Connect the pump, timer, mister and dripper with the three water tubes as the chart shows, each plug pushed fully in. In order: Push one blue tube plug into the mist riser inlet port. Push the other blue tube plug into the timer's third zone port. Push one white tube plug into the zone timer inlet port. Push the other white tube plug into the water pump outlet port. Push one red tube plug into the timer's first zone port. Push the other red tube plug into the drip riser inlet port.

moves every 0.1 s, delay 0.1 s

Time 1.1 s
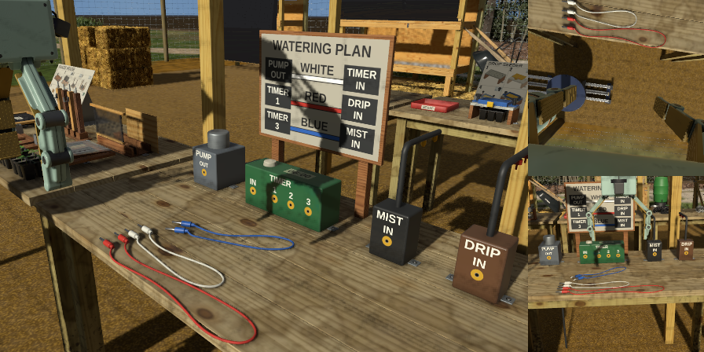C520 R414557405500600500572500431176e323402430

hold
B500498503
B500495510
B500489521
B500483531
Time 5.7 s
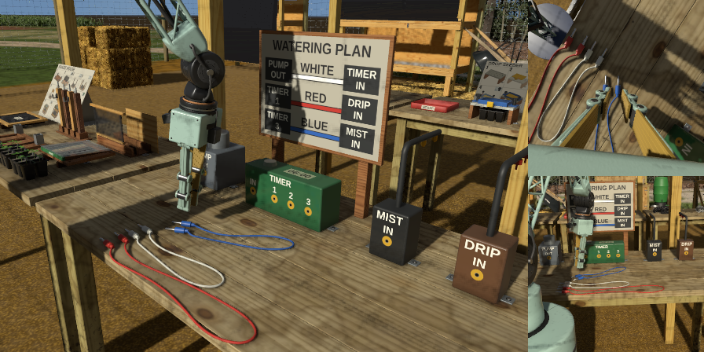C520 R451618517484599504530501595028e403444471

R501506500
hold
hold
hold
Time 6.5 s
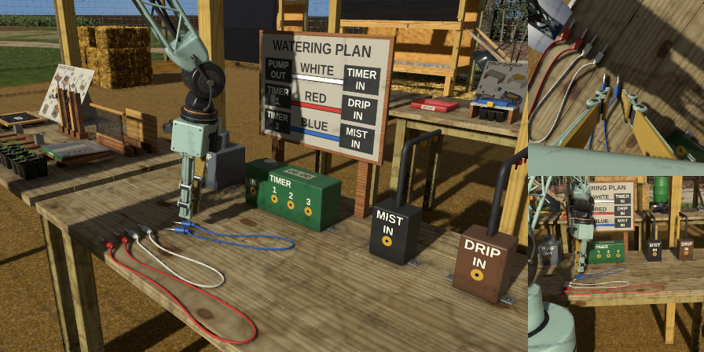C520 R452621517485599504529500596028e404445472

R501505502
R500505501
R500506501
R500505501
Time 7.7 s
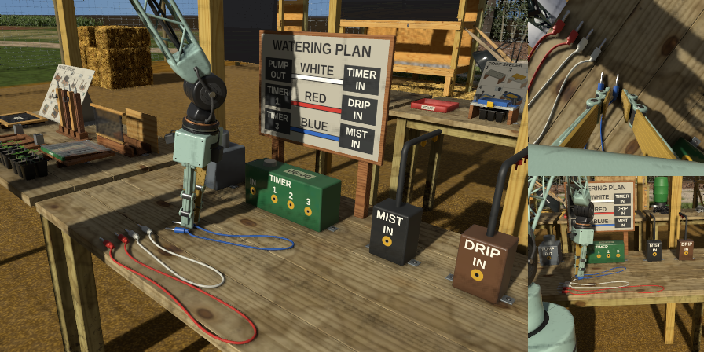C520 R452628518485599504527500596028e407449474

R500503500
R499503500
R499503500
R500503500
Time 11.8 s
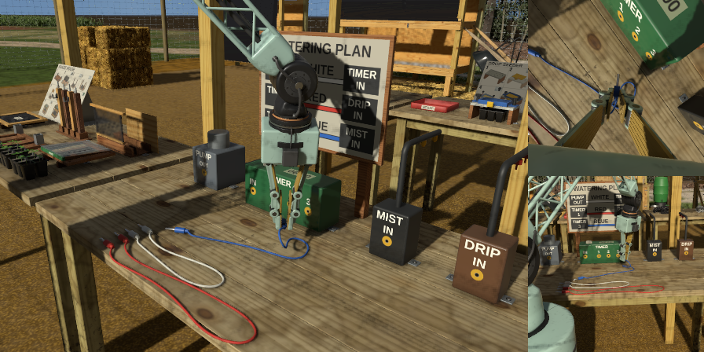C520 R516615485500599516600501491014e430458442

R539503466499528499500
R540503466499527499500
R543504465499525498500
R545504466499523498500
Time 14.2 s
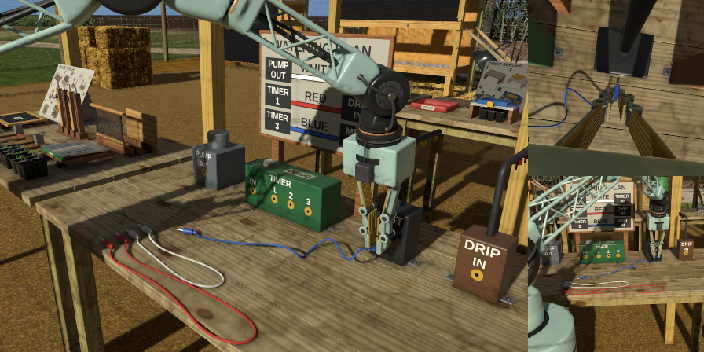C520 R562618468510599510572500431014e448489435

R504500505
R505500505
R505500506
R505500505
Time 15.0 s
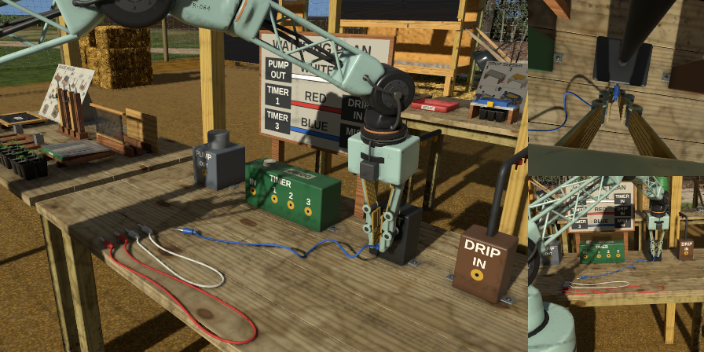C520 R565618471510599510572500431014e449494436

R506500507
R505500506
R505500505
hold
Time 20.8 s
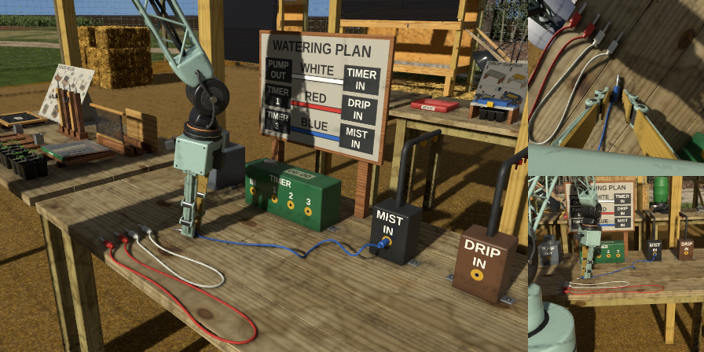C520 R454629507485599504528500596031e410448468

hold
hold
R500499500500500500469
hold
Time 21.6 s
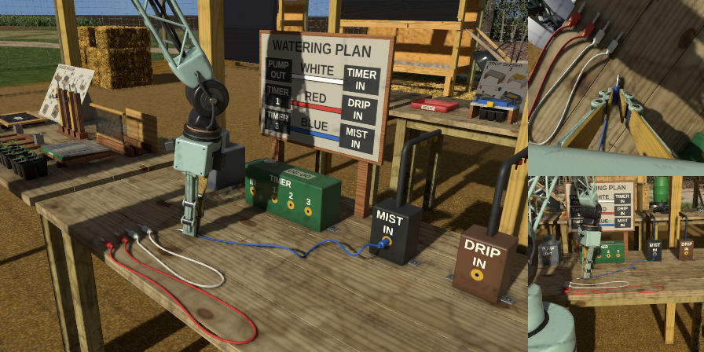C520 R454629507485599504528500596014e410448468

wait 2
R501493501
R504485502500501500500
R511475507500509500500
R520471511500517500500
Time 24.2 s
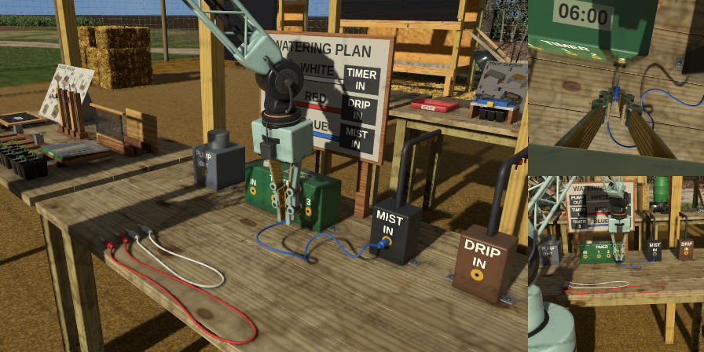C520 R515618502508599511572501431014e425459456

hold
R501499502
hold
hold
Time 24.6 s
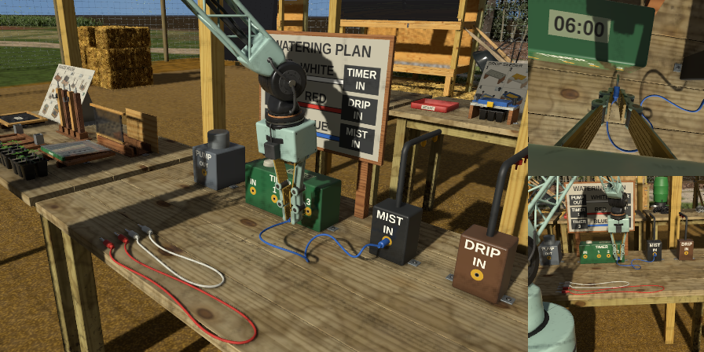C520 R518618505510599511572500430014e425461457

hold
R501500502
R503500504
R504500505
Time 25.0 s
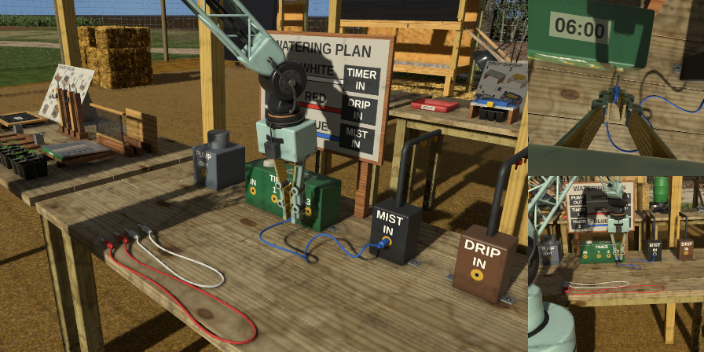C520 R518618506510599511572500430014e426461458

R504500504
R503500504
R503500504
R504500504
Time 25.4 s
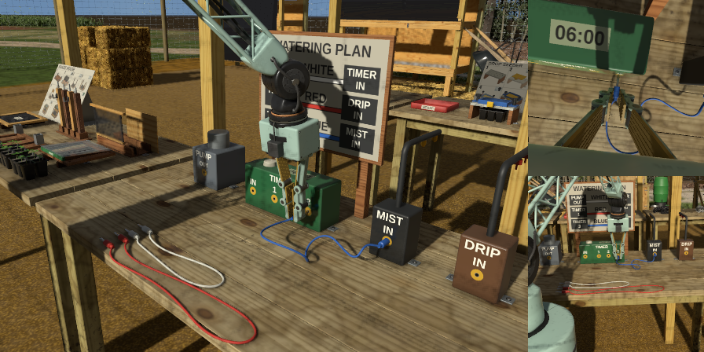C520 R520618507510599510572500430014e426463459

R504500504
R504501504501500499500
R504500504
R504500504
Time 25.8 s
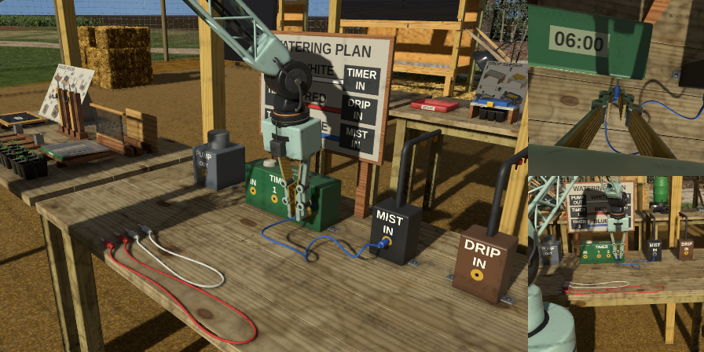C520 R521618509511599511572500430014e427464459

R505500505
R505500505
R505500505
R505500505
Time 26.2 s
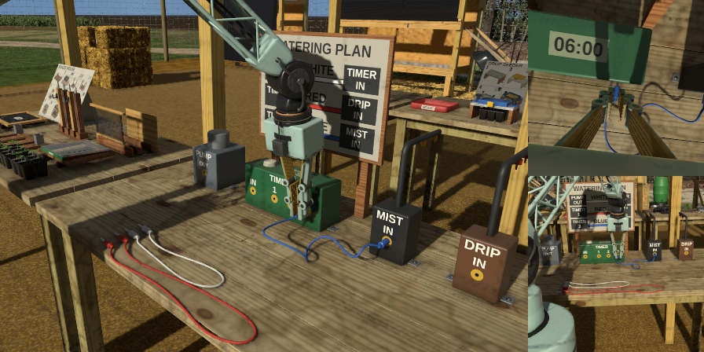C520 R523618510510599511572500430014e427465460

R506500506
R507500507
R508500508
R507500507
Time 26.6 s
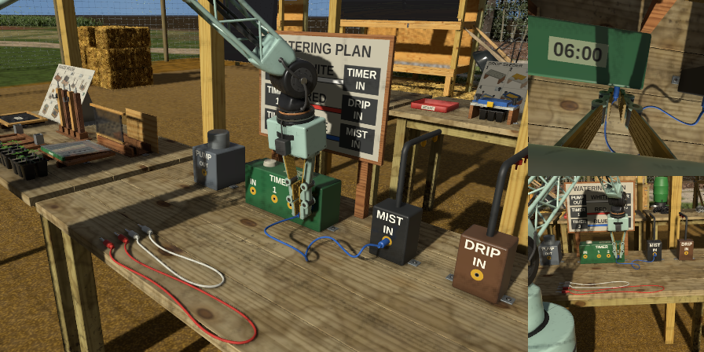C520 R524618512510599510572500430014e428468461

R506500507
hold
R505500505
hold
hold
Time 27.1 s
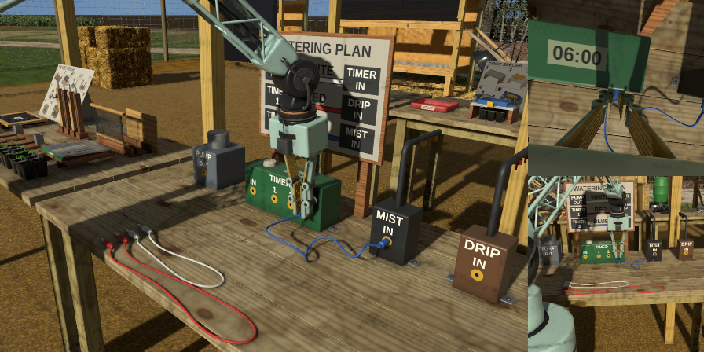C520 R525618512509599510572500430014e429469462

R502500502
R499500500
R499500499
R499499500
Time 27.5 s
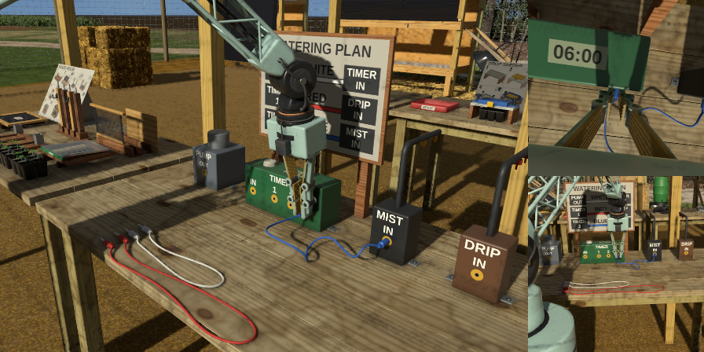C520 R525618512512599512572500430014e428467461

hold
hold
hold
R499500500500499501514
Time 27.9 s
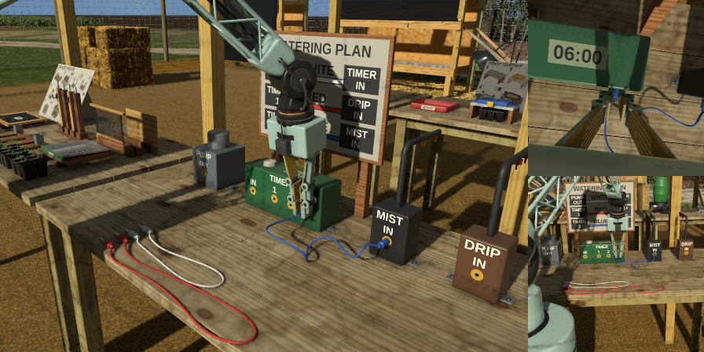C520 R525618512511599512572500430014e428467461

hold
hold
hold
hold
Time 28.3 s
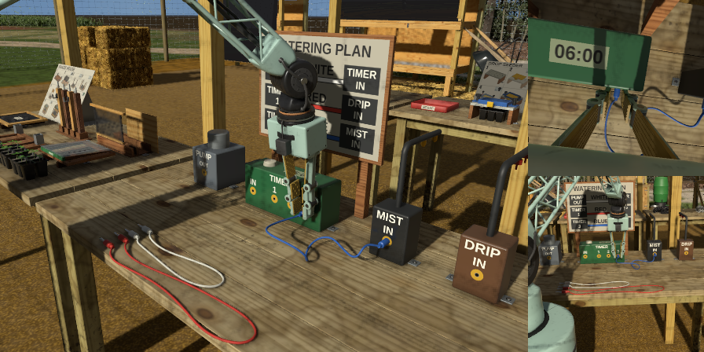C520 R524618512510599511572500431028e428467461

hold
R499493498
R495485496
R484477490500498500500
R471474485500494500500
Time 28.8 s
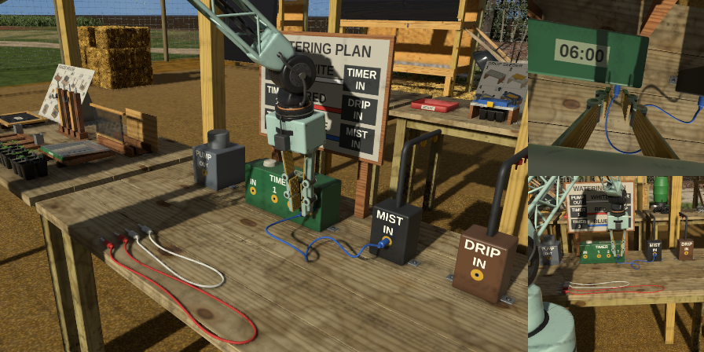C520 R521613510510599511573500432028e425461459

R457478484500487500500
R449485488499481501500
R445494493499477502500
R444497496499475502500
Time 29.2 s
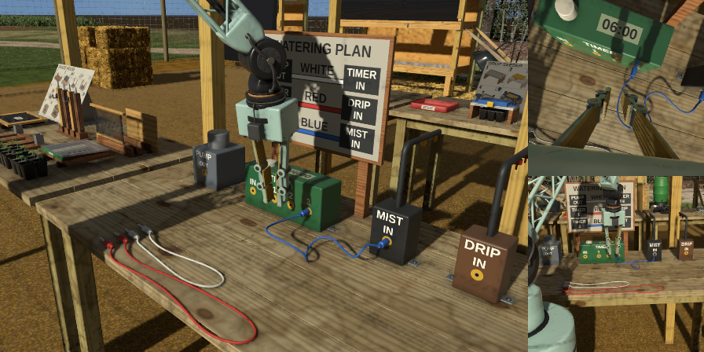C520 R504606505510599514586499448028e416447455

R445500499499474502500
R446502501499472503500
R447504502499471503500
R449505503499471503500
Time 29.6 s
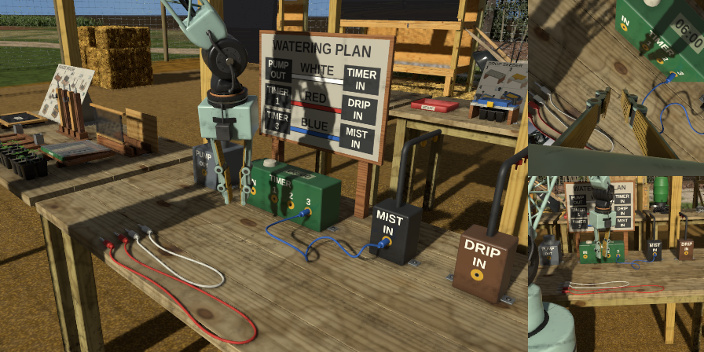C520 R480606504504599516599498486028e406437454

R448506504499471503500
R448508504499472503500
R447509504499472502500
R446510505500473502500
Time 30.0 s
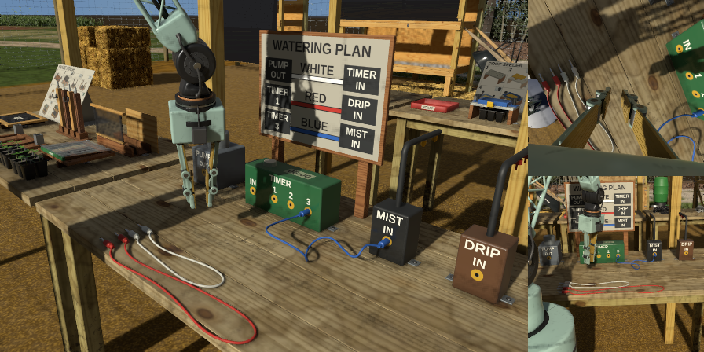C520 R455609506497599515594498533028e398430458

R446513505500475503500
R449514505500478503500
R457515504499483502500
R465514502499487502500
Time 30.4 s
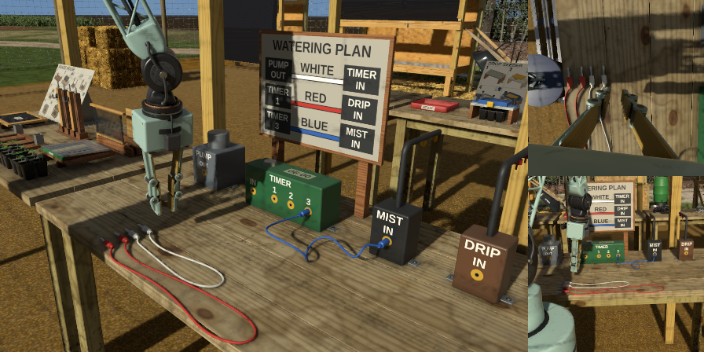C520 R433615508492599512579499562028e392429464

R476512501500492502500
R487507500500496502500
R495503500
hold
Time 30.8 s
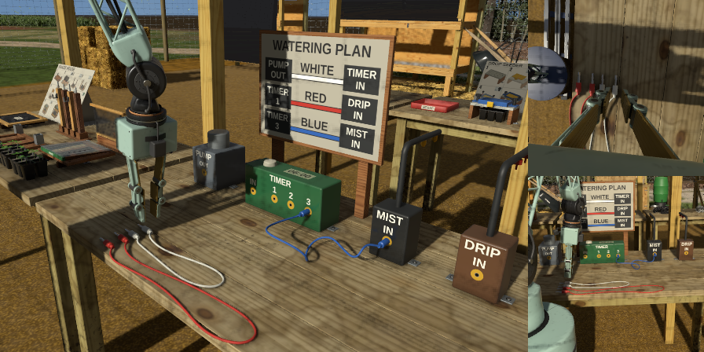C520 R426619508490599511573500568028e391430467

hold
hold
R501505500500498500500
R501510499500497500500
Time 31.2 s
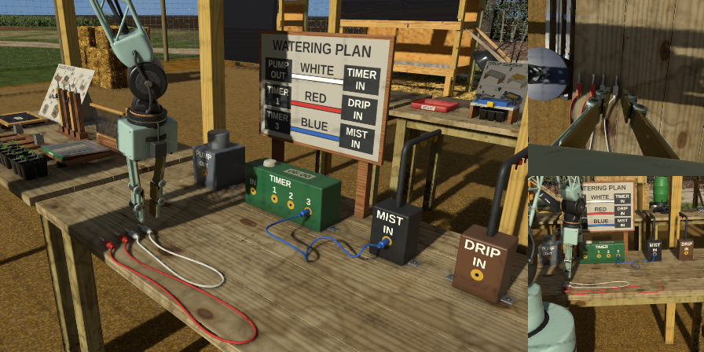C520 R426619508490599511573500569028e392431467

R501516500500497500500
R501517500501497500500
R500515500
R500512499500499500500
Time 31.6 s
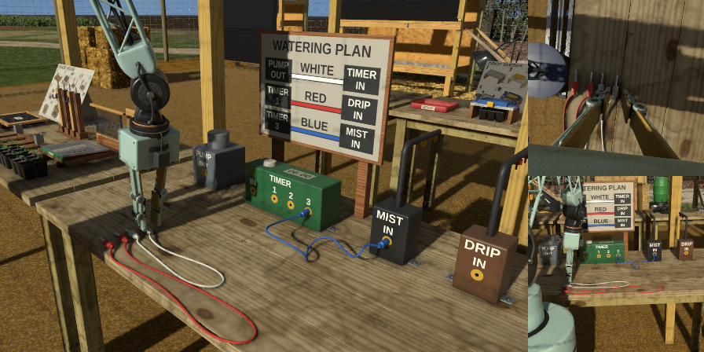C520 R427626508489599511570500572028e396436469

R500508500
R500505500
R500502500
R500501500
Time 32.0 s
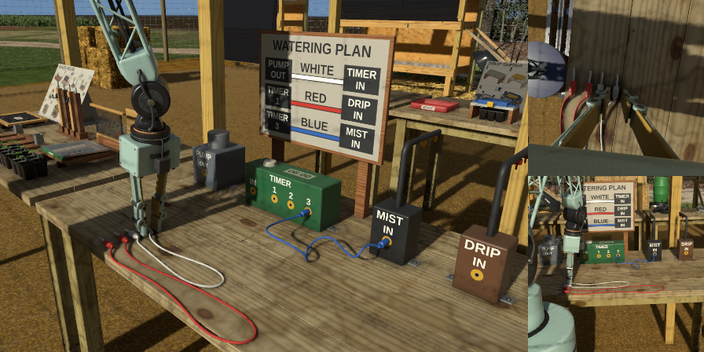C520 R427629508489599511570500572028e397437470

hold
R500500500500500500472
hold
R500500500
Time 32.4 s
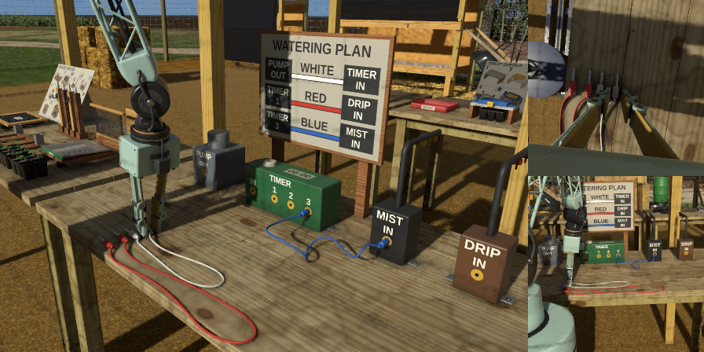C520 R427629508489599511570500572021e397437470

hold
hold
hold
hold
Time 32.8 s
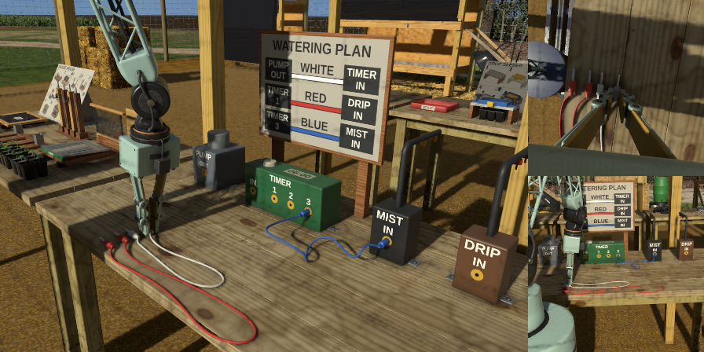C520 R427629508489599511570500572014e397438471

hold
R501493500
R503484502500502500500
R511473506500508500500
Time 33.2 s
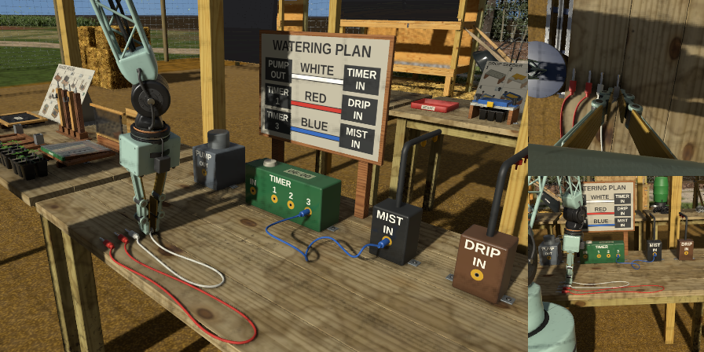C520 R427626508489599511570500571014e396435469

R519467511500516500500
R526470515500524501500
R532477518500528500500
R534485519500530500500
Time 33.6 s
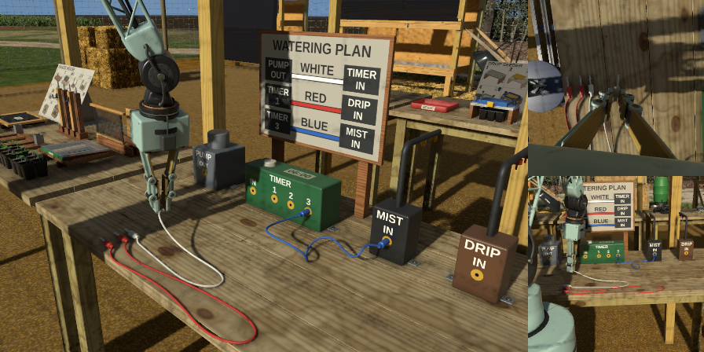C520 R438613514493599513590501544014e392430466

R533489518500531499500
R533494517501531498500
R532498516501531498500
R532501516500532499500
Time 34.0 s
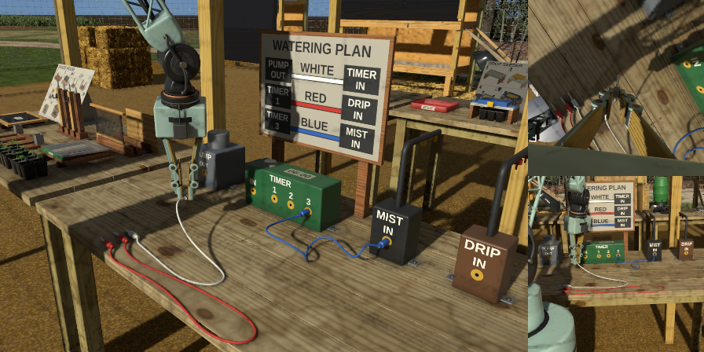C520 R452610521499599515600501499014e394433467

R533503517500531499500
R534507518500531498500
R534511518500531497500
R533514521501528497500
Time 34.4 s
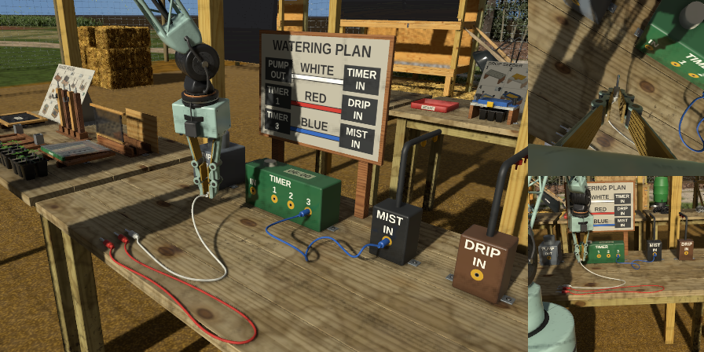C520 R467612529505599512588501453014e399440472

R531516523501524498500
R526514522501517498500
R520511520501509498500
R514505515501504497500
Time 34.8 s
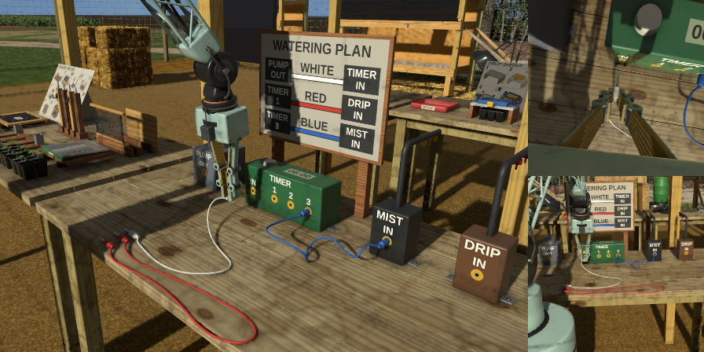C520 R478618538508599510573501431014e405451479

R508503510
R503501505
hold
hold
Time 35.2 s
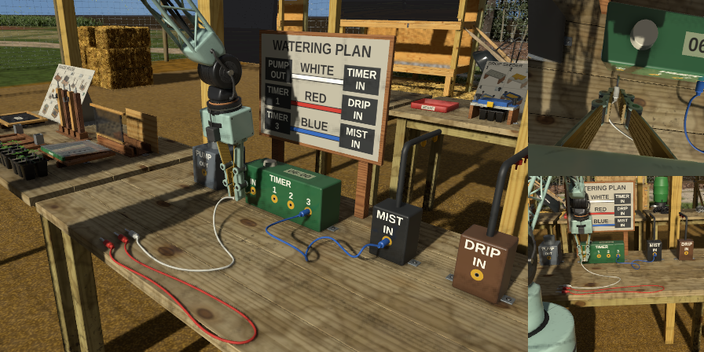C520 R481619541511599511572500430014e405452480

hold
R501500501
R503499502
R504499504
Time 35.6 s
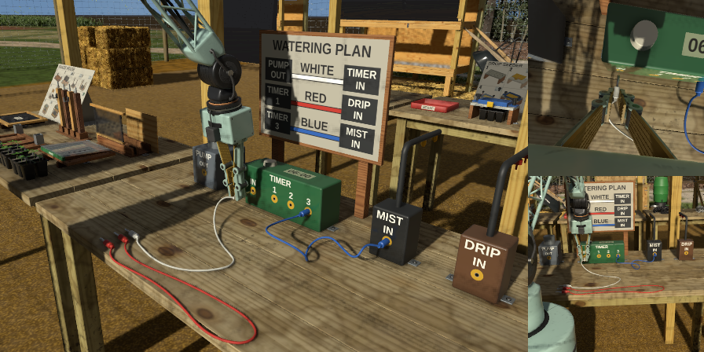C520 R481618541511599511572500431014e405452480

R504500504
R504500504
R504500504
R503500504
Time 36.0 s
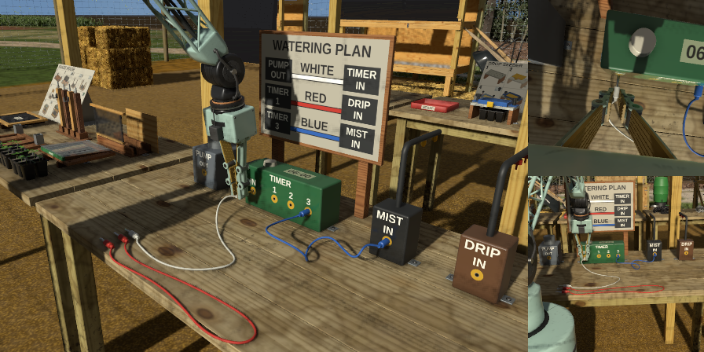C520 R483618543510599511572500431014e406454481

R504501504
R504500504
R504500504
R504500504
